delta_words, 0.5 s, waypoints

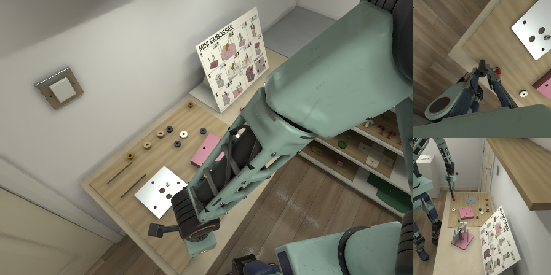R -2 645 95, 0 100 -1, -35 1 94, 21. Base. Camera 743, 4 83 56, 100 -4 0

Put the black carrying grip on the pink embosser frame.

R right 11 up 55 away 24 ccw 2 close 21 B500500500
